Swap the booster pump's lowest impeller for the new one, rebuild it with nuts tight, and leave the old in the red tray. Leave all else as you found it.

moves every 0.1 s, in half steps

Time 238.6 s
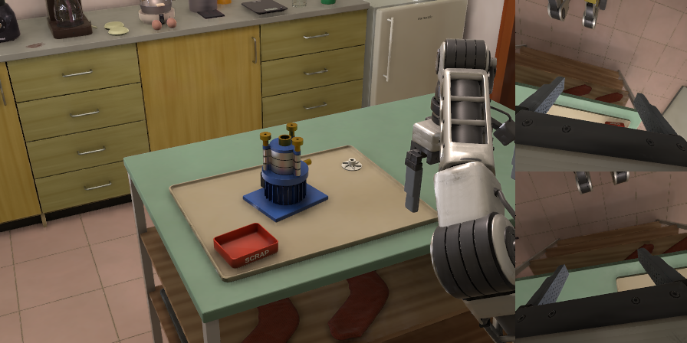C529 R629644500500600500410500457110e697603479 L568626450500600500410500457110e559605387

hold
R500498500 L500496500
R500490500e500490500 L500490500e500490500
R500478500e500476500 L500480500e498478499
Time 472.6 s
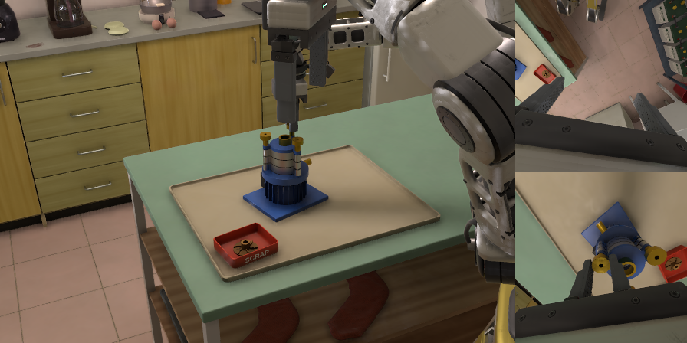C529 R517656583500600500527500404028e588596571 L512572422500600500463500407110e550552371

R502502501501390498500
R498498499501388498500
R498498499500388500500e498498499
R500498500500388500500
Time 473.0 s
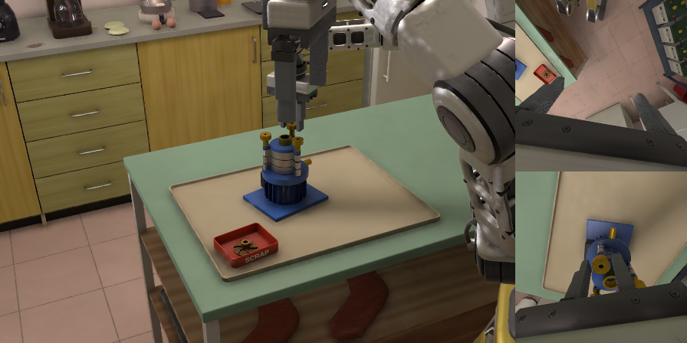C529 R517656583500600500583500445033e588597571 L512572422500600500463500407110e550552371

R500498500500388500500
R500502500500388500500
R500502500500388500500
R500500500500388500500
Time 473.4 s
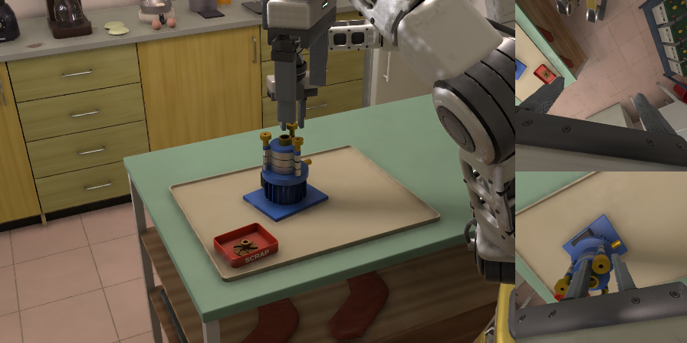C529 R517656583500600500594500534033e588598572 L512572422500600500463500407110e550552371

R500500500500390500500
R500500500500390500500
R500500500500388500500
R500500500500388500500e500500500
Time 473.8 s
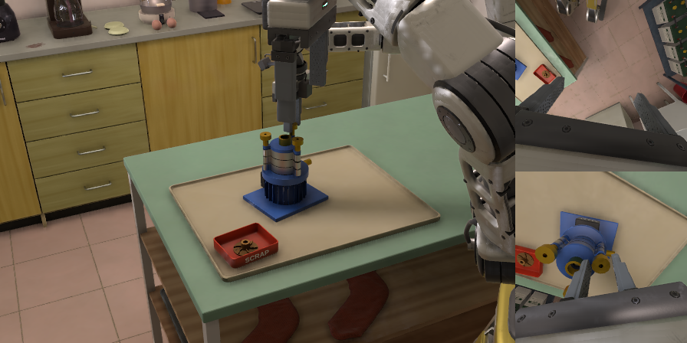C529 R517656583500600500540500592033e588600572 L512572422500600500463500407110e550552371

R500500500500388500500
R500498500500388500500
R500500500500388500500
R500500500500388500500
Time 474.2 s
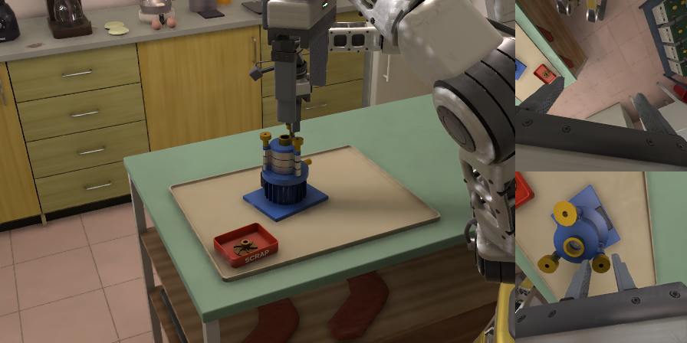C529 R517656583500600500469500595033e588601572 L512572422500600500463500407110e550552371

R500500500500388500500
R500502500500390500500
R500500500500390500500e498496499
R500500500500388500500
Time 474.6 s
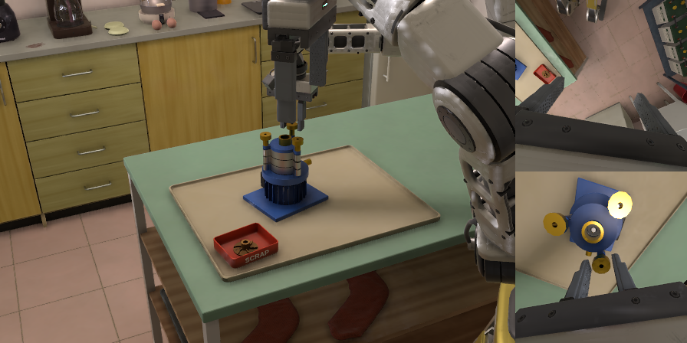C529 R517656583500600500406500533033e588602572 L512572422500600500463500407110e550552371

R498498499500388500500
R500502500500388500500
R500500500500388500500
R502500501500388500500
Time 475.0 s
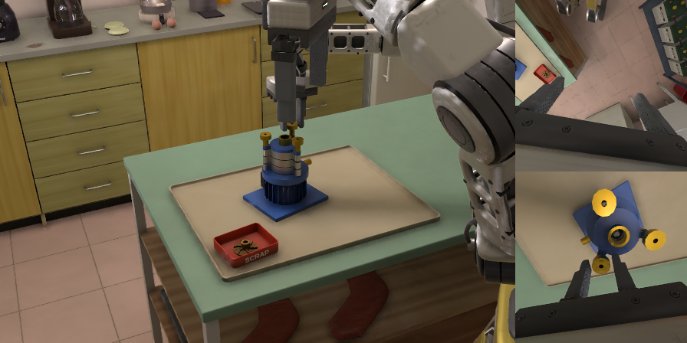C529 R517656583500600500412500453033e588603572 L512572422500600500463500407110e550552371

R500500500500388500500
R500502500501396498500
R500500500500430500500
R500500500500474500487
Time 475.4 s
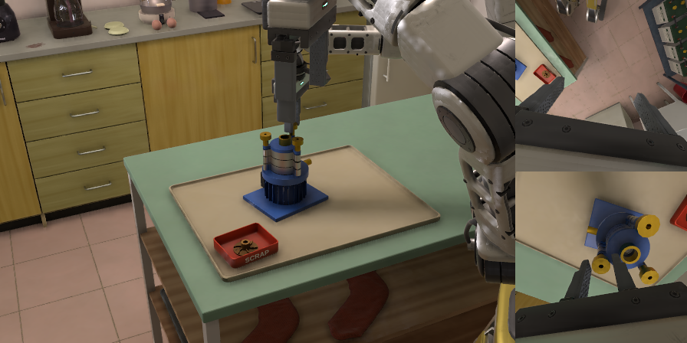C529 R517656583500600500463500407033e588604573 L512572422500600500463500407110e550552371

R500500500500534500500e501490498
R500500500500584500500
R499500502500608500500
R499500502500612500500
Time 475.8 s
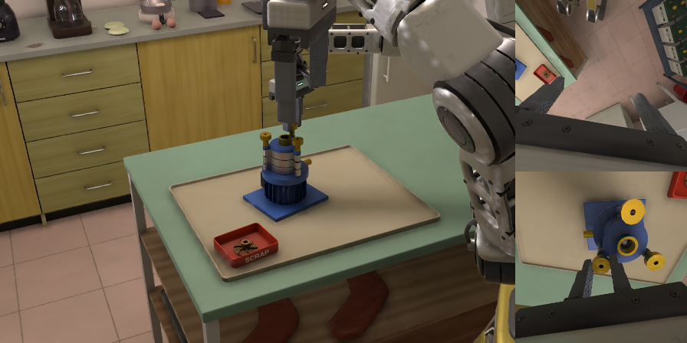C529 R517656583500600500424500435026e588602572 L512572422500600500463500407110e550552371

R499500502500614500500
R499500502500614500490
R500500500500614500500
R500500500500612500500e498492499
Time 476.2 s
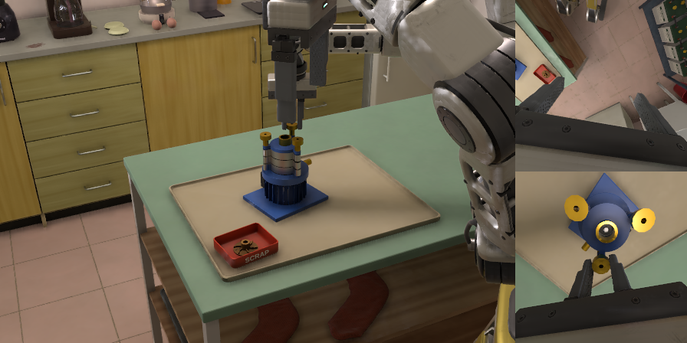C529 R517656583500600500401500512026e588602572 L512572422500600500463500407110e550552371

R502500501500612500500
R502500501500614500500
R502500501500614500500
R500500500500614500500
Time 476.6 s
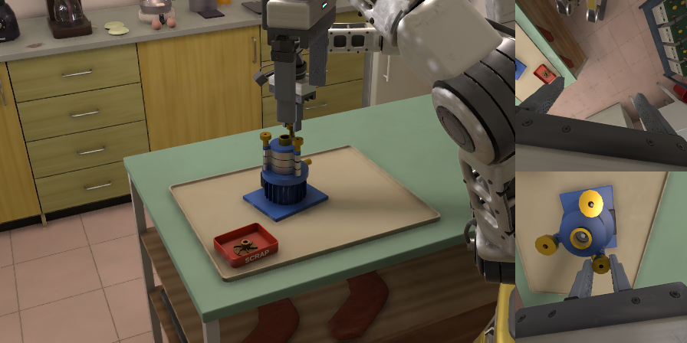C529 R517656583500600500434500575026e588601572 L512572422500600500463500407110e550552371

R502500501500612500500e496488498
R502500501500612500500
R502500501500614500500
R502500501500614500500
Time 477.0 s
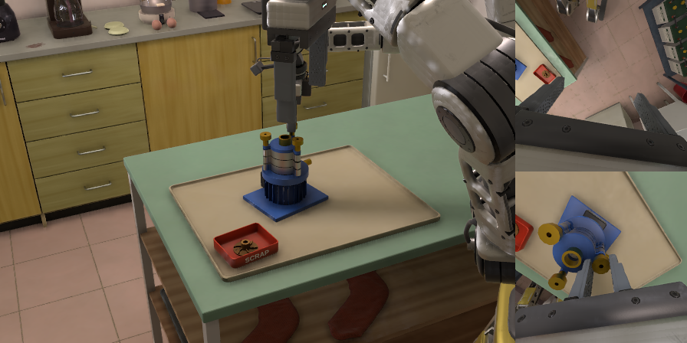C529 R517656583500600500521500598026e588600572 L512572422500600500463500407110e550552371

R500500500500612500500
R500500500500612500500
R500500500500614500500
R500500500500614500500
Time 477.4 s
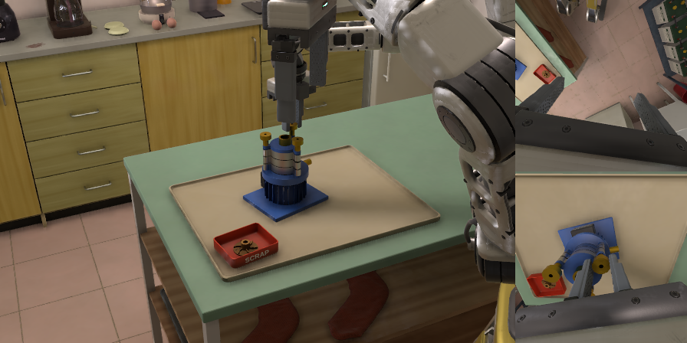C529 R517656583500600500586500550026e588599572 L512572422500600500463500407110e550552371

R500500500500612500500e499490497
R500500500500612500500
R500500500500614500500
R500500500500614500500
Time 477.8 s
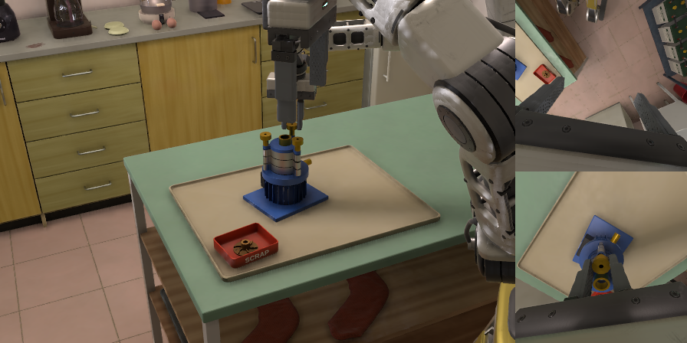C529 R517657583500600500598500480026e588598571 L512572422500600500463500407110e550552371

R500500500500612500500
R500500500500612500500
R500500500500614500500e500488496
R500500500500606500500
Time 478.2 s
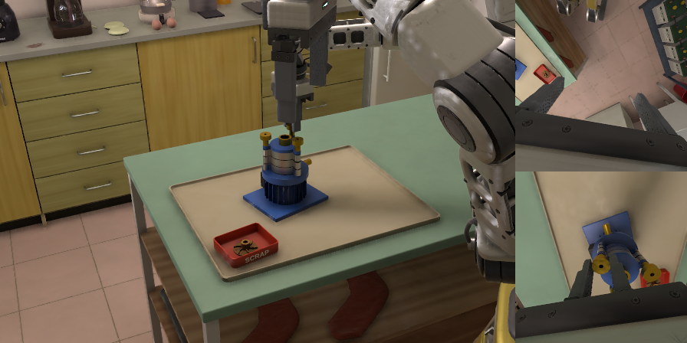C529 R517657583500600500542500409026e588596571 L512572422500600500463500407110e550552371

R500500500500566500500
R500500500500524500500
hold
hold
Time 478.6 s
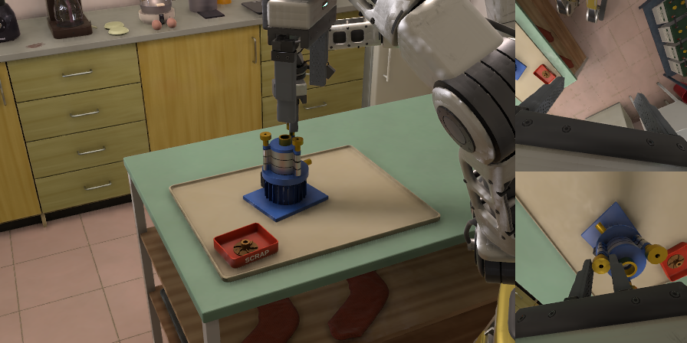C529 R517657583500600500514500401026e588596571 L512572422500600500463500407110e550552371

R500500500500454500510
R500500500500408500508
R500500500500390500500
R500500500500390500500
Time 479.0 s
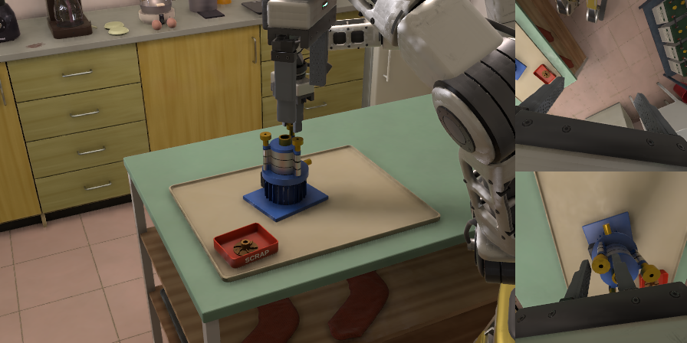C529 R517656583500600500562500421034e588597571 L512572422500600500463500407110e550552371

R500500500500388500500
R501500503500388500500
R502500501500388500500e502500501
R500502500500388500500
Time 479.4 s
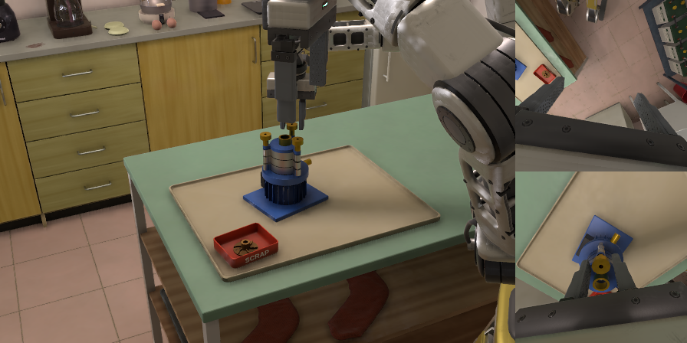C529 R517657583500600500600500492034e588598571 L512572422500600500463500407110e550552371

R498500499500388500500
R500500500500388500500
R500500500500388500500
R500500500500388500500
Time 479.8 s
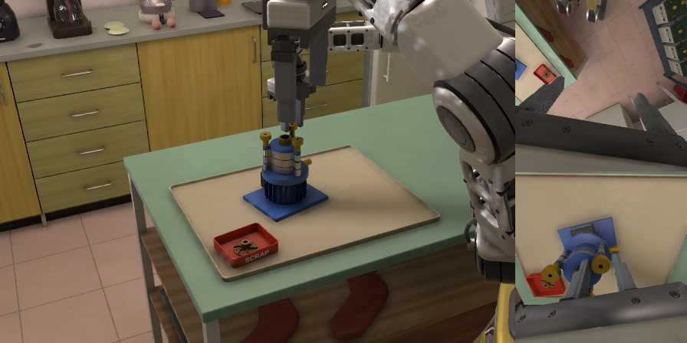C529 R517657583500600500580500560034e588599572 L512572422500600500463500407110e550552371

R500500500500388500500
R502500501500388500500e502500501
R500500500500388500500
R498500499500388500500
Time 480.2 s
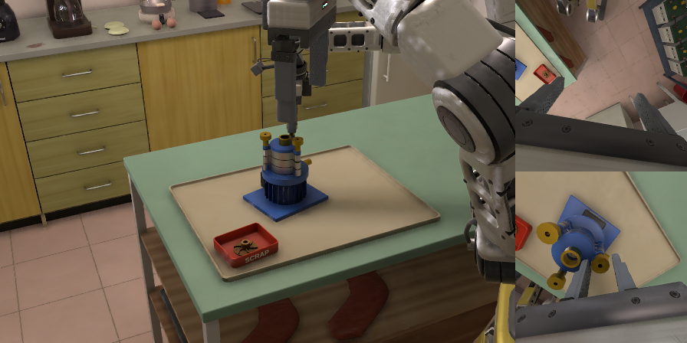C529 R517657583500600500511500599034e588600572 L512572422500600500463500407110e550552371

R500500500500388500500
R500500500500388500500
R500500500500388500500
R500500500498388499500
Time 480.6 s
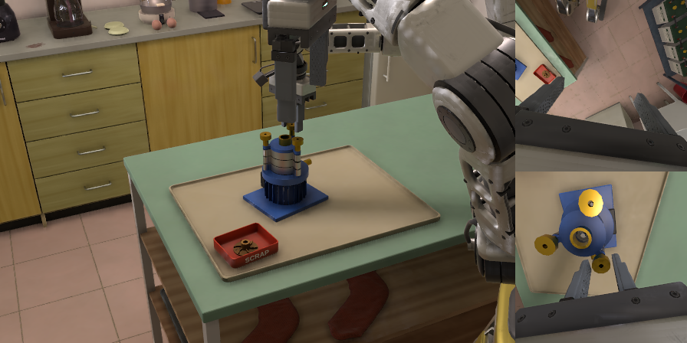C529 R517657583500600501427500568034e588602572 L512572422500600500463500407110e550552371

R500500500498390499500e498498499
R500500500500388500500
R500500500500388500500
R500500500500388500500
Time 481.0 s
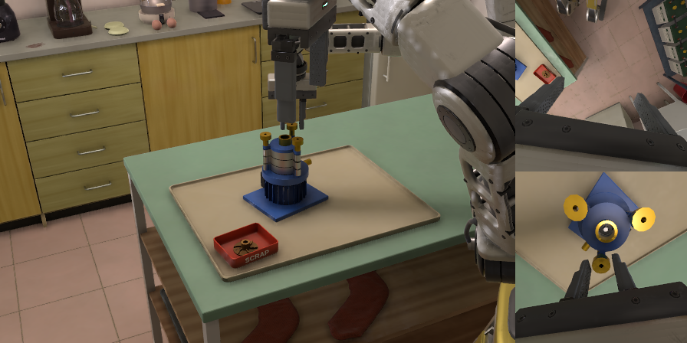C529 R517657583500600500400500493034e588602572 L512572422500600500463500407110e550552371

R500500500500388500500
R500500500500388500500
R500500500500388500500
R500500500500396500500
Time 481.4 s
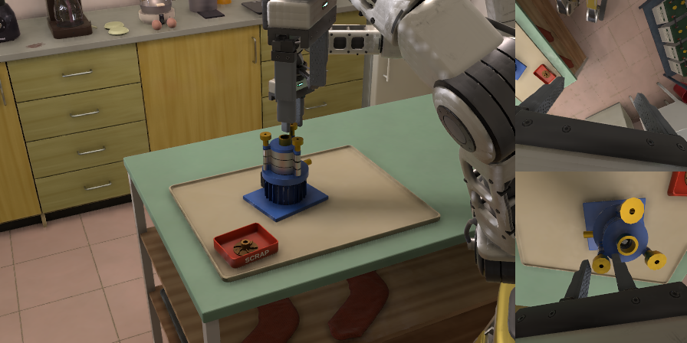C529 R517656583500600500438500422034e588603573 L512572422500600500463500407110e550552371

R500500500500428500500e498496499
R500500500500472500486
R500500500500534500500
R500500500500586500500
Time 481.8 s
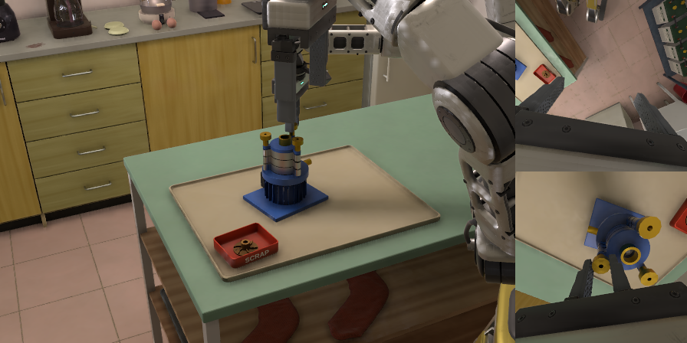C529 R517657583500600500456500410025e588603572 L512572422500600500463500407110e550552371

R500500500500610500500
R500500500500614500492
R500500500500614500500
R502500501500612500500e503490499
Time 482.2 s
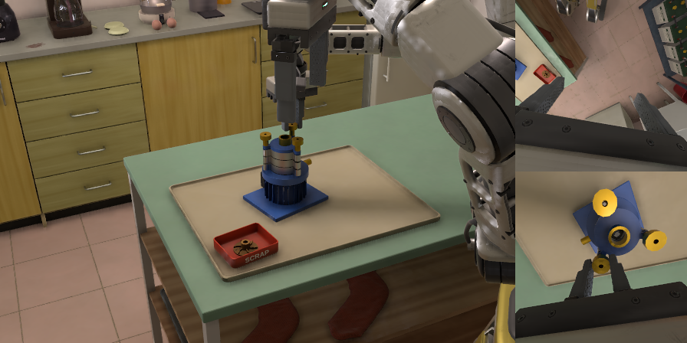C529 R517657583500600500408500462025e588603572 L512572422500600500463500407110e550552371

R502500501500612500500
R500500500500614500500
R500500500500614500504
R500500500500612500500
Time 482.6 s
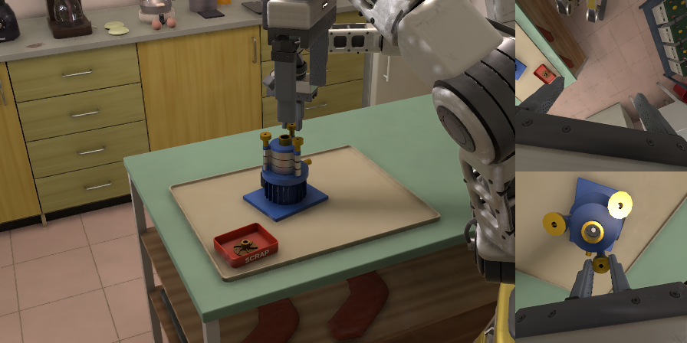C529 R517657583500600500414500551024e588602572 L512572422500600500463500407110e550552371

R500500500500612500500
R500500500500614500500
R500500500500614500500e499490497
R500500500500614500500
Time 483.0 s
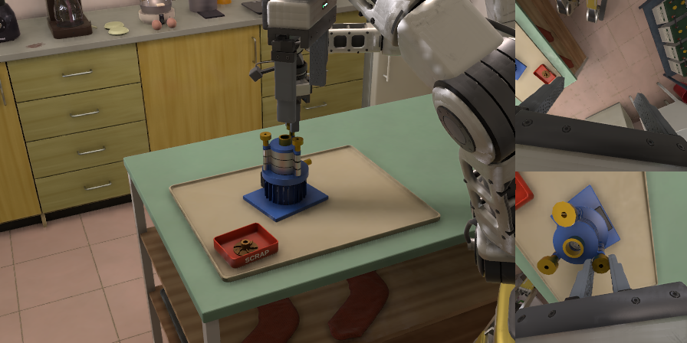C529 R517657583500600500470500595024e588601572 L512572422500600500463500407110e550552371

R500500500500612500500
R500500500500612500500
R500500500500614500500
R499500502500614500500
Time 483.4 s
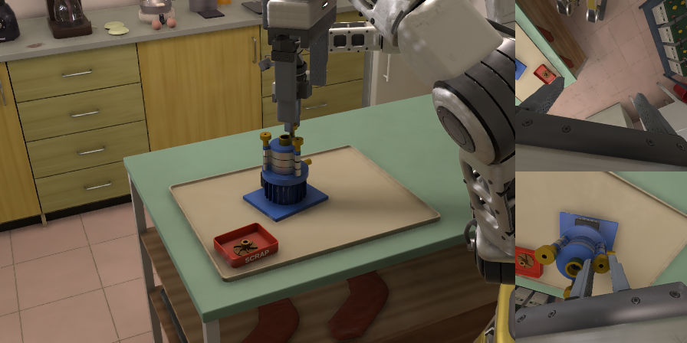C529 R517657583500600500559500581024e588600572 L512572422500600500463500407110e550552371

R499500502500612500500e499490497
R499500502500612500500
R499500502500614500500
R501500503500614500500
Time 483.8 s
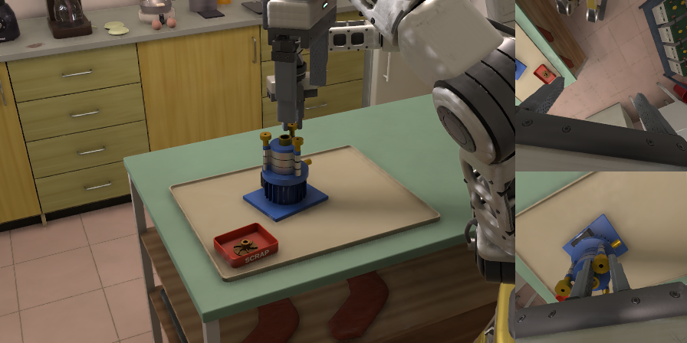C529 R517657583500600500599500511024e588598571 L512572422500600500463500407110e550552371

R501500503500614500500
R502500501500614500500
R502500501500614500500e499488497
R502500501500612500500
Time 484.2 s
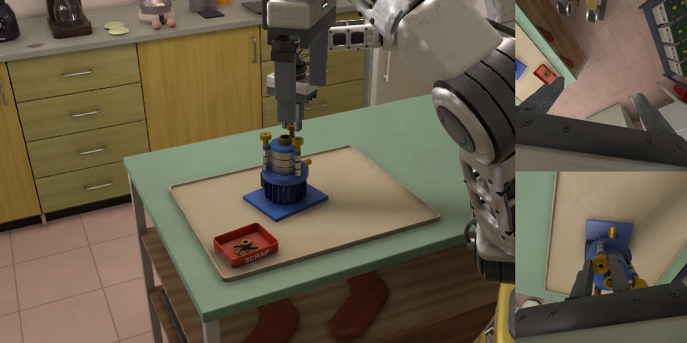C529 R517657583500600500575500434024e588597571 L512572422500600500463500407110e550552371

R502500501500612500500
R502500501500606500500
R502500501500568500500
hold
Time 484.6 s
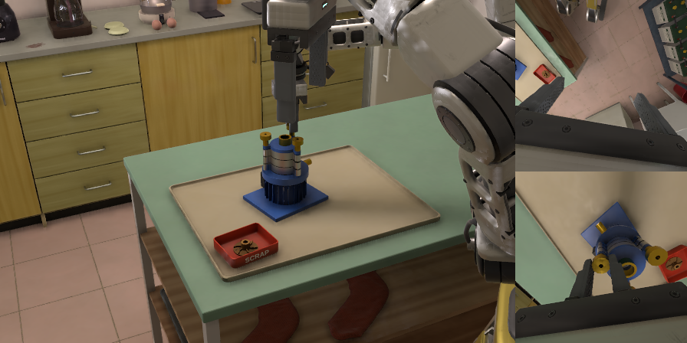C529 R517657583500600500515500401024e588596571 L512572422500600500463500407110e550552371

R502500501500504500500
hold
R502500501500492500510
R502500501500456500509
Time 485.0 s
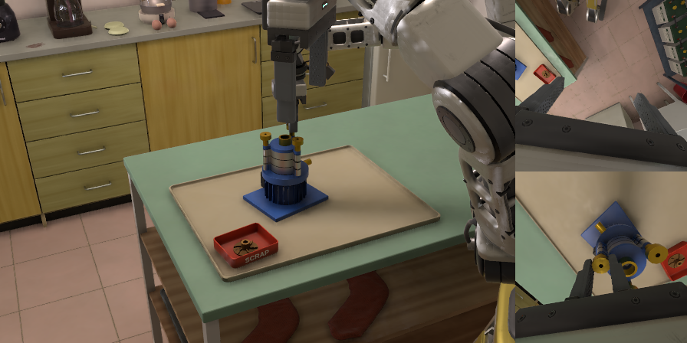C529 R517657583500600500515500401030e588596571 L512572422500600500463500407110e550552371

R500500500500416500500
R498500499500396500500
R500500500500392500500
R500500500500392500500
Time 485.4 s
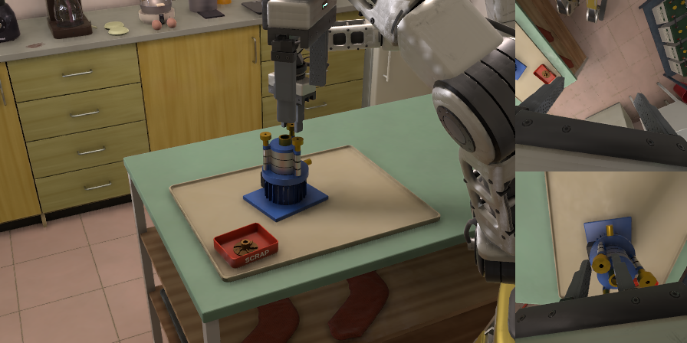C529 R517657583500600500567500426033e588598571 L512572422500600500463500407110e550552371

R500500500500394500500e500500500
R500500500500394500500
R500500500500394500500
R500502500500392500500
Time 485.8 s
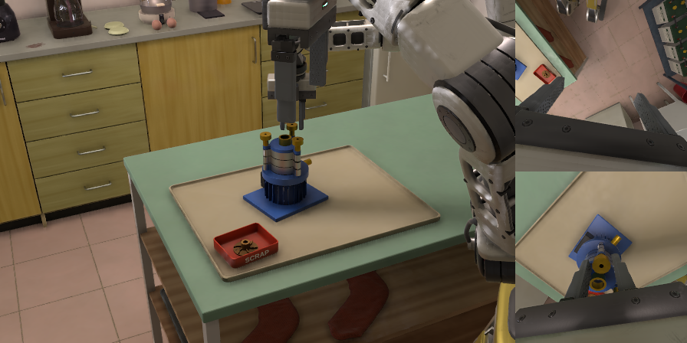C529 R517657583500600500600500505033e588598571 L512572422500600500463500407110e550552371

R500500500500392500500
R500500500500394500500
R500500500500394500500
R500500500500392500500
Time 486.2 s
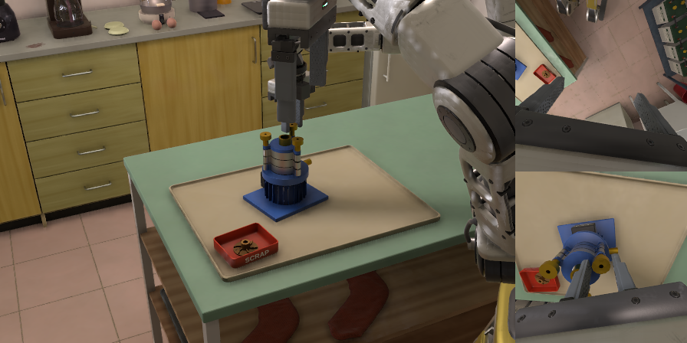C529 R517657583500600500567500574033e588600572 L512572422500600500463500407110e550552371

R500500500500392500500e500500500
R500500500500394500500
R500500500500394500500
R500500500500392500500
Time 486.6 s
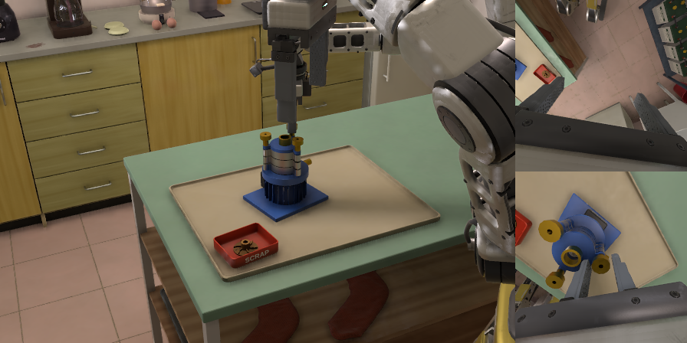C529 R517657583500600500495500600033e588601572 L512572422500600500463500407110e550552371

R500500500500392500500
R500500500500394500500
R500500500500394500500e500498500
R500500500500392500500
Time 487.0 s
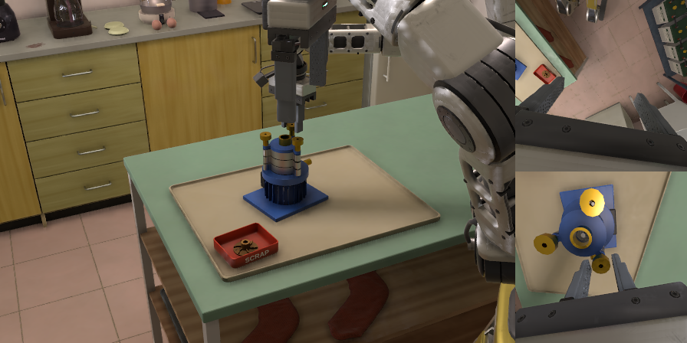C529 R517657583500600500425500567033e588602572 L512572422500600500463500407110e550552371

R498498499500392500500
R500502500500394500500
R500500500500394500500
R502500501501392498500
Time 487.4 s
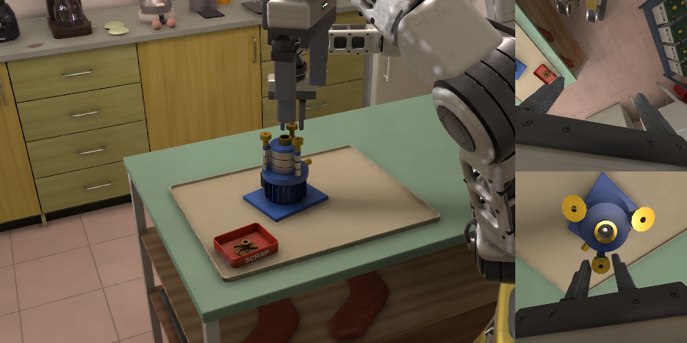C529 R517657583500600500400500494033e588602572 L512572422500600500463500407110e550552371

R500500500501392498500
R500500500498394499500
R500500500498400499500e501496498
R500500500500432500500
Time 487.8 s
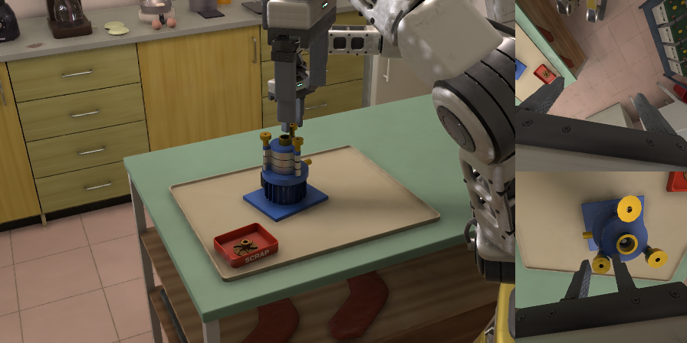C529 R517657583500600500433500426033e588603572 L512572422500600500463500407110e550552371

R498500499500474500487
R500500500500532500500
R500500500500580500500
R500500500500604500493
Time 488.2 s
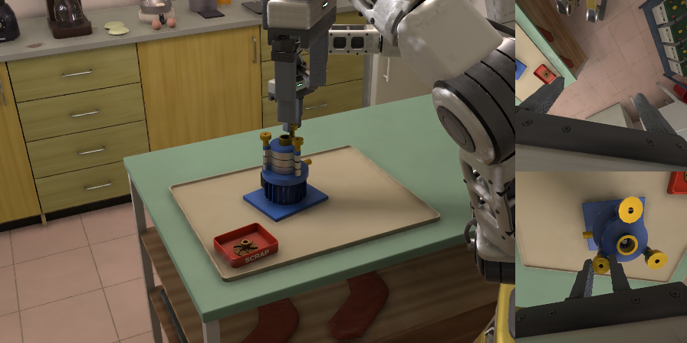C529 R517657583500600500428500430024e588603572 L512572422500600500463500407110e550552371

R500500500500608500500
R500500500500608500504
R500500500500608500500
R500500500500608500500
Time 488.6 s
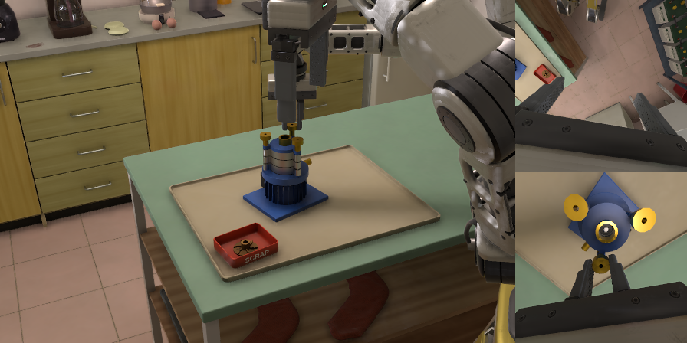C529 R517657583500600500401500512024e588603572 L512572422500600500463500407110e550552371

R500500500500608500500e501490498
R500500500500608500500
R500500500500608500500
R500500500500608500500
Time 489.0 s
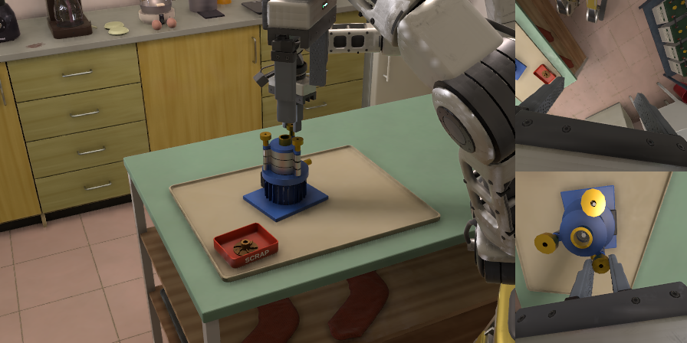C529 R517657583500600500439500579024e588601572 L512572422500600500463500407110e550552371

R500500500500608500500
R500500500500608500500
R500500500500608500500
R500500500500608500500e496490498
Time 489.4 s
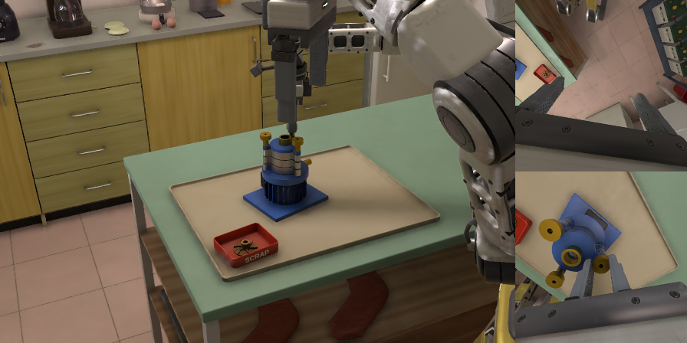C529 R517657583500600500513500599024e588601572 L512572422500600500463500407110e550552371

R500500500500608500500
R500500500500608500500
R500500500500608500500
R500500500500608500500
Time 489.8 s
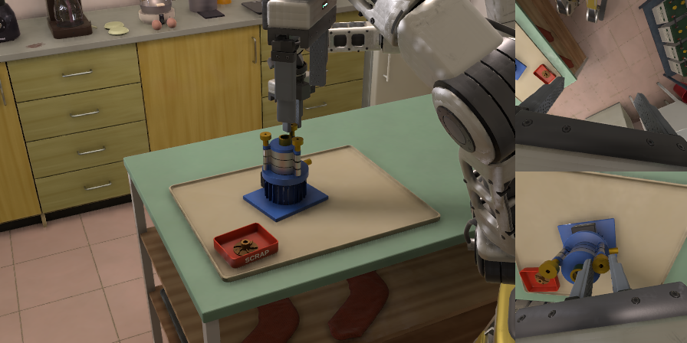C529 R517657583500600500580500560024e588600572 L512572422500600500463500407110e550552371

R500500500500608500500
R500500500500608500500e499490497
R500500500500608500500
R500500500500608500500
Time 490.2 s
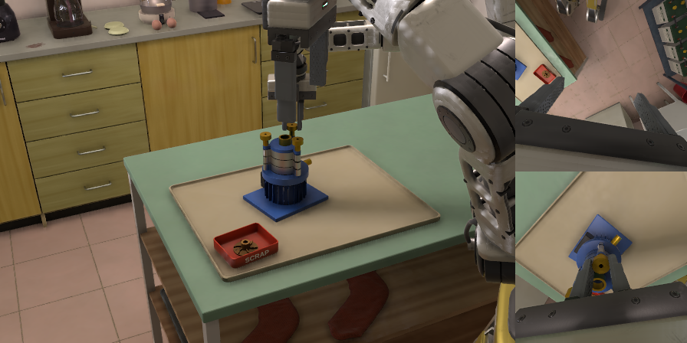C529 R517657583500600500600500495024e588598571 L512572422500600500463500407110e550552371

R500500500500608500500
R500500500500608500500
R500500500500608500500
R500500500500608500500e497488496
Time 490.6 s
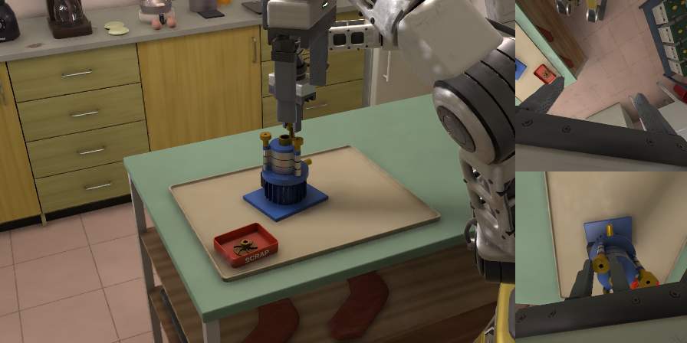C529 R517657583500600500558500419024e588597571 L512572422500600500463500407110e550552371

R500500500500602500500
R500500500500566500500
hold
hold
